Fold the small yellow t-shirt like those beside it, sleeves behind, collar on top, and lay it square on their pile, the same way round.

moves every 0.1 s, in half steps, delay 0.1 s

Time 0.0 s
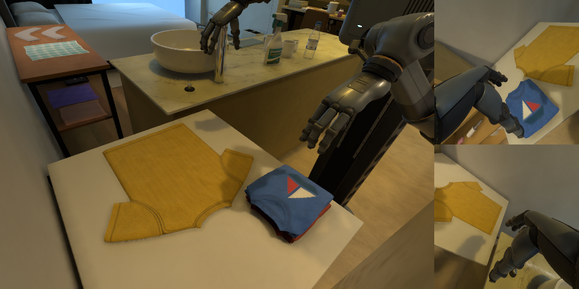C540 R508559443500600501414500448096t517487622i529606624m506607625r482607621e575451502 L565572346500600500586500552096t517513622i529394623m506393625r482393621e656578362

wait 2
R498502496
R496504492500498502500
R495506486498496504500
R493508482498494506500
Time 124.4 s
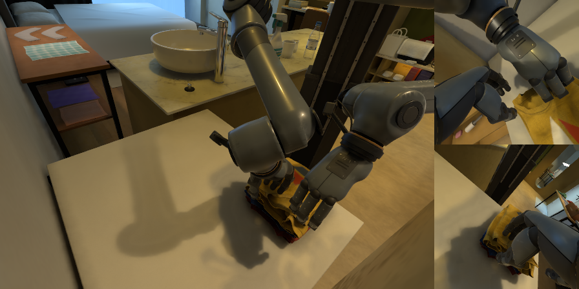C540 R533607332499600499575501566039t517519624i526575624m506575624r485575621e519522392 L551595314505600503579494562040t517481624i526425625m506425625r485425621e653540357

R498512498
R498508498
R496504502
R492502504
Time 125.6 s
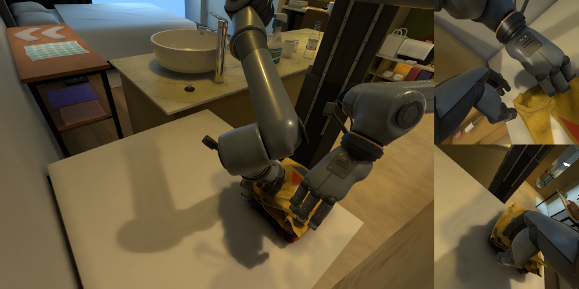C540 R529610334499600499575501566039t517519624i526575624m506575624r485575621e519522393 L551595314505600503579494562040t517481624i526425625m506425625r485425621e653540357

R496500502
R498500502
hold
hold
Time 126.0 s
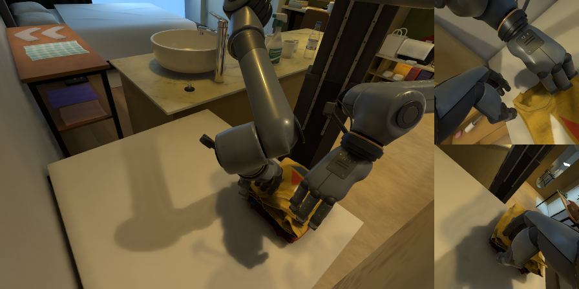C540 R529610334499600499575501566039t517519624i526575624m506575624r485575621e518522393 L551595314505600503579494562040t517481624i526425625m506425625r485425621e653540357

R500496500
R500492500
R500488500
R500486500
R498482502
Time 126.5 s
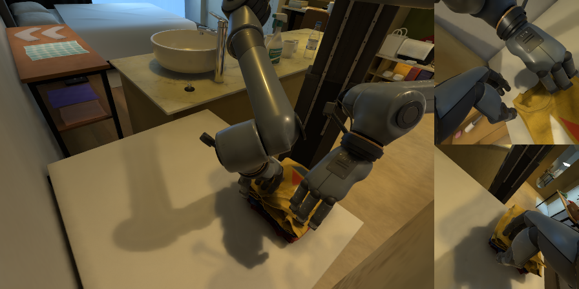C540 R529609334499600499575502566039t517519624i526575624m506575624r485575621e517522394 L551595314505600503579494562040t517481624i526425625m506425625r485425621e653540357

R498476502
R500474502500502500500e477492509
R498472500t500498500i500502500m500502500r500502500e477492511
R498470502500508500500e479498515
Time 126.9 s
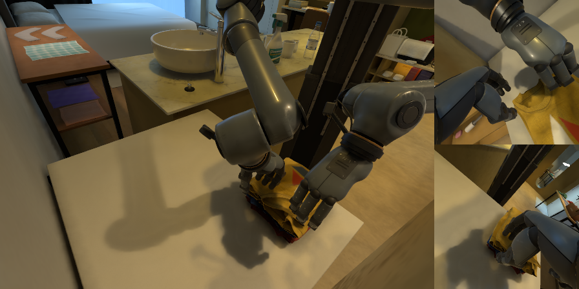C540 R528604334499600499576502565039t517519624i526575624m506575624r485575621e514522396 L551595314505600503579494562040t517481624i526425625m506425625r485425621e653540357

R496468504500514500500t500497500i500503500m500502500r500502500
R492470508500518500500t500496500i500504500m500503500r500503500
R487470511502522498500t500497500i500502500m500502500r500502500
R483470513502524498500t500495500i500504500m500505500r500505500
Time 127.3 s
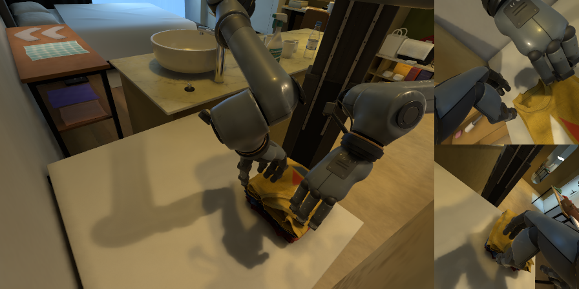C540 R527598335498600499581502558045t517516624i526578624m506578624r485578621e508521401 L551595314505600503579494562040t517481624i526425625m506425625r485425621e653540357

R479472517500524498500t500498500i500502500m500502500r500502500
R477472519500524498500t500494500i501506500m500506500r499506500
R477474521500524498500t500498500i500502500m500502500r500502500
R475474519500524500500t500494500i501506500m500506500r499506500
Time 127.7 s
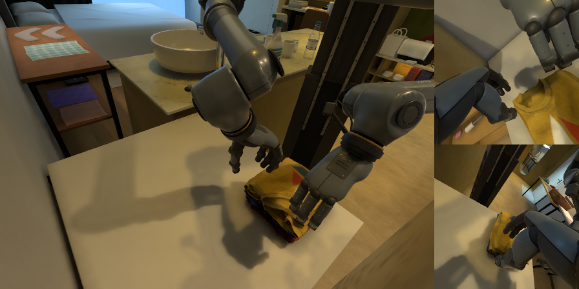C540 R523591338499600500590501543054t516512624i527582624m506582624r484582621e503521409 L551595314505600503579494562040t517481624i526425625m506425625r485425621e653540357

R475476519500524500500t500498500i500502500m500502500r500502500
R475480519500526498500t500493500i501507500m500507500r499507500
R477482519502528498500t500498500i500502500m500502500r500502500
R477482517502530500500t500493500i501506500m500507500r499506500
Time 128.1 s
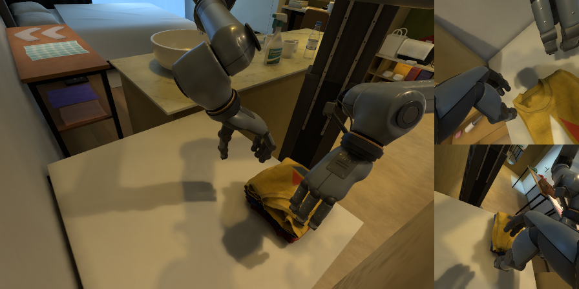C540 R518586342500600500597501525064t516507624i527587624m506587624r484588621e498521418 L551595314505600503579494562040t517481624i526425625m506425625r485425621e653540357

R477484517500532500500t500497500i500502500m500502500r500502500
R475486519500534500500t500492500i501507500m500507500r499507500
R475486519500534500500t501497500i500503500m500502500r500503500
R475486517498534500500t501493500i501507500m500507500r499507500
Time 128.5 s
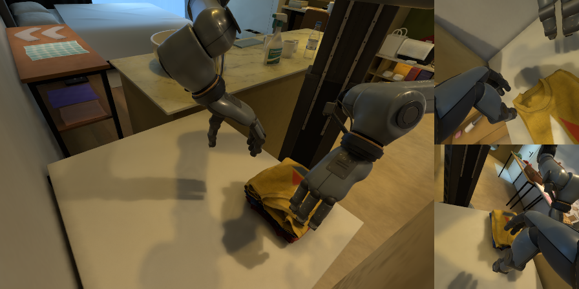C540 R512582347499600501600501498079t516499624i528594625m506594625r483594621e495520430 L551595314505600503579494562040t517481624i526425625m506425625r485425621e653540357

R473486516498534498500t500497500i500503500m500503500r500503500
R473488516500534498500t500494499i501506500m500507500r499507500
R473490516500532500500t500497499i500503500m500503500r500503500
R477492517500528500500t500495499i500503500m500506500r500505500
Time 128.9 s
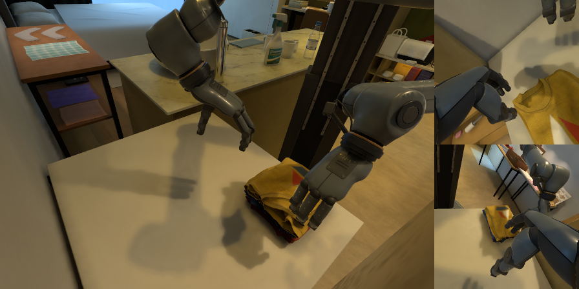C540 R507580350500600500597500476089t517494624i528599625m506599625r483599621e494520438 L551595314505600503579494562040t517481624i526425625m506425625r485425621e653540357

R479494515500526500500t500498500m500502500r500502500
R483496511500522500500t500496499i500504499m500504500r500504500
R485496509500518500500t500499500i500501500m500501500r500501500
R490498507500512500500t500498499i500503499m500503500r500503500
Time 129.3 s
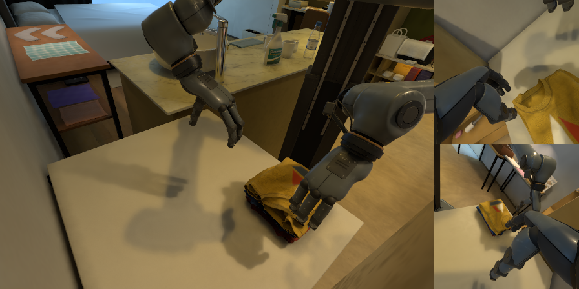C540 R502578353500600500590500456096t517489622i529604624m506605625r482605621e494519447 L551595314505600503579494562040t517481624i526425625m506425625r485425621e653540357

R492500504500508500500
R496500502
R498500502500502500500
hold
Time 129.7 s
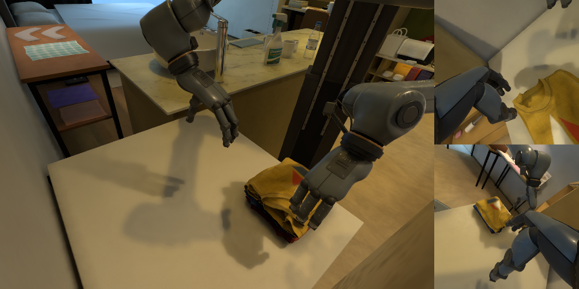C540 R501578354500600500587500451096t516488622i529606623m506607625r482607621e494519448 L551595314505600503579494562040t517481624i526425625m506425625r485425621e653540357

hold
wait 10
L498500504
L494500508t500499500i500501500m500501500r500501500
L487500511500498502500
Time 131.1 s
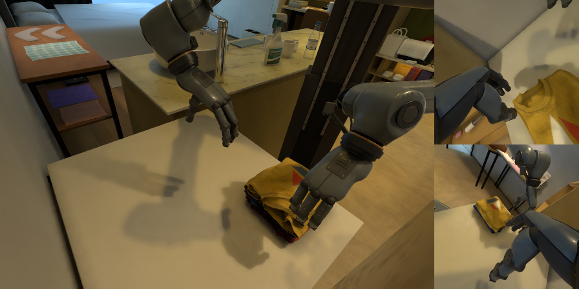C540 R500578354500600500587500451096t516488622i529606623m506607625r482607621e494519448 L551595314505600503579494562040t517481624i526425625m506425625r485425621e653540357

L483502515r500502500
L481504519498498502500t500499500i500501500m500501500e490502503
L481506519498498502500r500502500
L481506517498498502500t500495500i500503500m500501500
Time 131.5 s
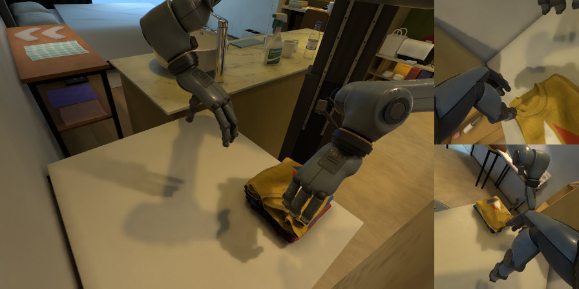C540 R500578354500600500587500451096t516488622i529606623m506607625r482607621e494519448 L547596318504600502578496563038t517480624i526426625m506426625r485427621e650540359

L481506517t500498500i500502500m500502500
L485508515500498502500t500497500i500502500r500501500
L487510513500498504500t500499500m500502500r500501500
L489510511498498504500t500499500
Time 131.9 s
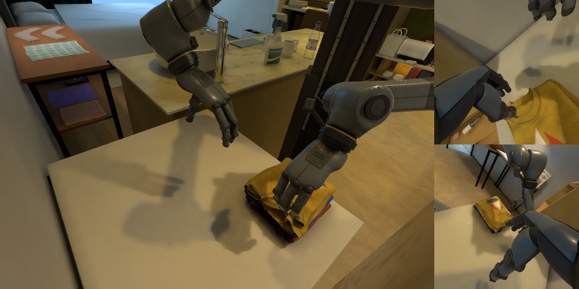C540 R500578354500600500587500451096t516488622i529606623m506607625r482607621e494519448 L544597321503600502577497564033t517478624i526428625m506428625r485428621e648541360

L492512508498498502500i500501500r500501500
L492516506
L492518506500498500500m500501500e492496496
L494522506498498502500e494496496
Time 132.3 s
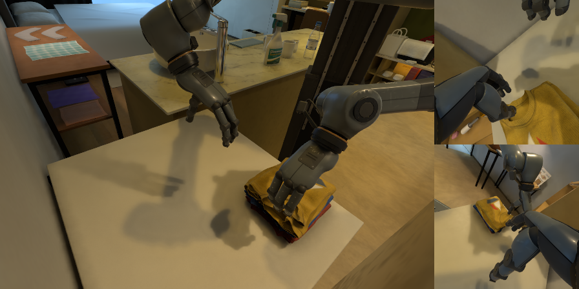C540 R500578354500600500587500451096t516488622i529606623m506607625r482607621e494519448 L541600323501600501576499565031t517477624i526429625m506429625r485429621e646542362

L496526504e494500502
L496528504
L498524502500498500500r500501500
L500516502
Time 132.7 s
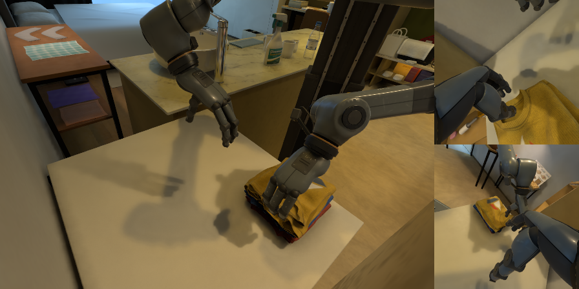C540 R500578354500600500587500451096t516488622i529606623m506607625r482607621e494518448 L540605324500600500576500565031t517477624i526430625m506430625r485429621e645541362

L500512500
hold
hold
L500498500500500502500
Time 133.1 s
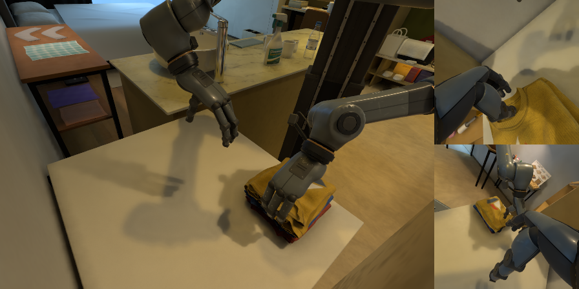C540 R500578354500600500587500451096t516488622i529606623m506607625r482607621e494518448 L540608324501600500575500566031t517477624i526430625m506430625r485430621e644542363

hold
hold
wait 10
L500504500t500499500i500501500r500504500
L502506500t500494499i500504500m500502500r501506500
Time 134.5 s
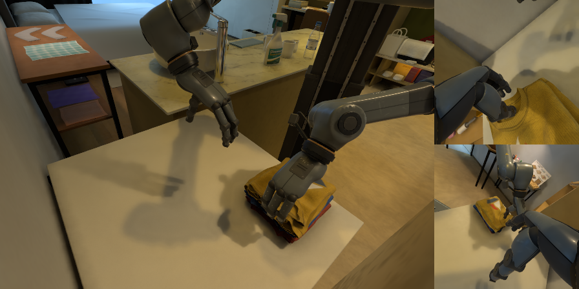C540 R500578354500600500587500451096t516488622i529606623m506607625r482607621e494518448 L540608324500600500575500566030t517477624i526430625m506430625r485430621e644542363

L502506502t500498500i500502500r500502500
L502506502t500496500i500504500m500505500r500502500
L500504500t500493499i500505499m500502500r500503500
Lt501482495i499510497m500505498r500504500
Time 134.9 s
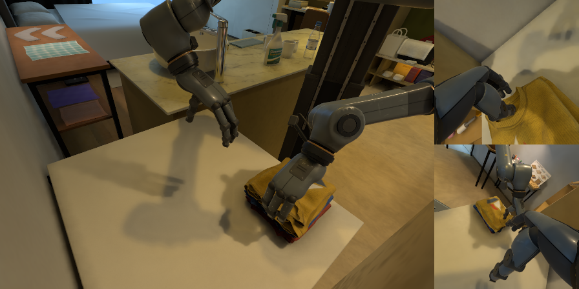C540 R500578354500600500587500451096t516488622i529606623m506607625r482607621e494518448 L540609324500600500575500566024t517473623i525433625m506432625r486434621e644542363

Lt502477493i499513496m500506498r500504500
Lm500506498r500503500
Li499507498m500505499r500503500
L502500502t501496499i500505499r500503500
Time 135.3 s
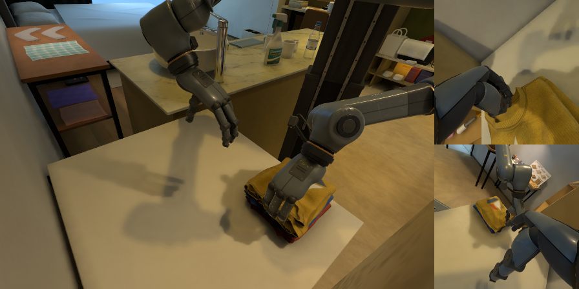C540 R500578354500600500587500451096t516488622i529606623m506607625r482607621e494518448 L540609324500600500575500566000t518454619i524443622m506439623r486439621e644542363

Lt499515505i500495502m500498502r500498500
hold
hold
Li500498501
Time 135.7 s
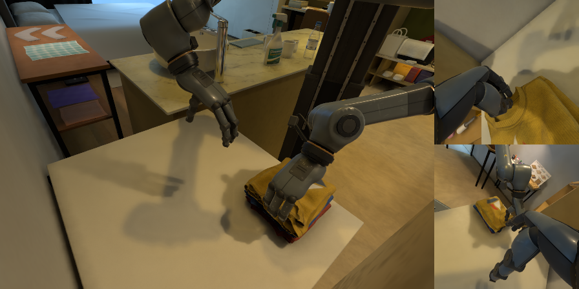C540 R500578354500600500587500451096t516488622i529606623m506607625r482607621e494518448 L540609324500600500575500566007t517464622i525440624m506439624r486439621e644542363

hold
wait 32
Lt500499500r500501500
Lt500494500i500505500m500504500r501506500
hold
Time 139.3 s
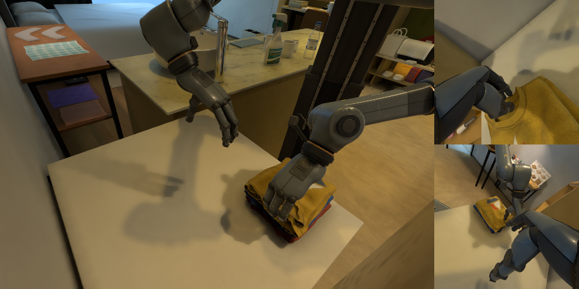C540 R500578354500600500587500451096t516488622i529606623m506607625r482607621e494518448 L540609324500600500575500566013t517468624i525438625m506439624r486438621e644542363

Lt500495500i500505500m500504500r501506500
Lt500495500i499505500m500505500r501506500
Lt500495500i500505500r501506500
Lt500495500i499506500m500505500r501506499
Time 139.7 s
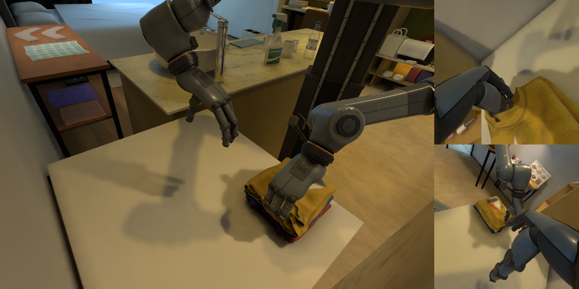C540 R500578354500600500587500451096t516488622i529606623m506607625r482607621e494518448 L540609324500600500575500566000t517461624i524445625m506444624r487446622e644542363

Lt500495500i499506499m500505500r500505499
Lt500494500i499506499m500505500
Lm500505500
Lt502485495i499509497m500503498
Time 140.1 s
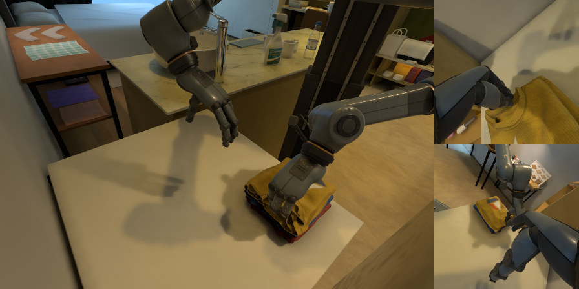C540 R500578354500600500587500451096t516488622i529606623m506607625r482607621e494518448 L540609324500600500575500566000t516459625i524448625m506449625r487452621e644542363

Lt504473489i499515493m500507496
Lt505466484i498520491m500509495
Lt505468485
hold
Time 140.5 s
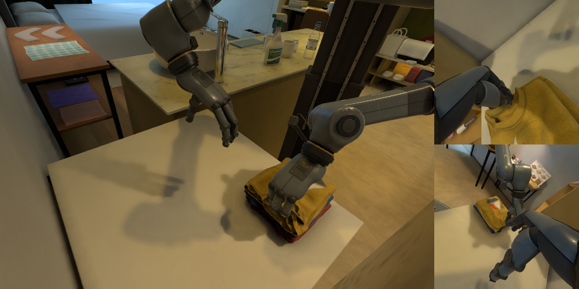C540 R500578354500600500587500451096t516488622i529606623m506607625r482607621e494518448 L540609324500600500575500566000t515455624i524450625m506450625r487452621e644542363

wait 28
L500500502
L498502502500502500500
L496504504500504500500
L494504506500504500500
